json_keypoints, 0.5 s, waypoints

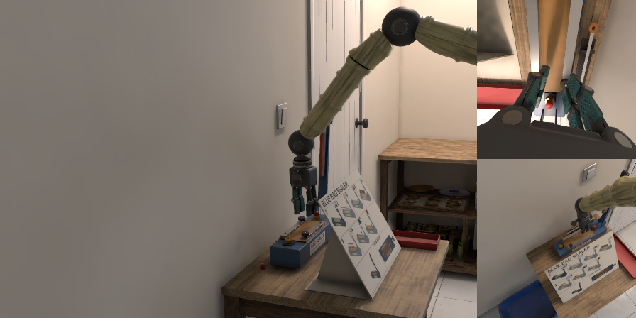R 687 -733 131, -7 -4 -100, 56 -83 -1, 36. Base. Camera 1432 1053 691, -27 -94 -19, -96 28 -3
{"arm": {"points": [694.9, -728.6, 250.6, 671.2, -710.3, 131.1, 702.5, -756.2, 130.8]}, "base": [0.0, 0.0, 0.000]}

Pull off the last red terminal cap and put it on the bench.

{"arm": {"points": [639.5, -766.7, 250.1, 607.1, -760.1, 131.4, 647.6, -798.2, 131.2]}}
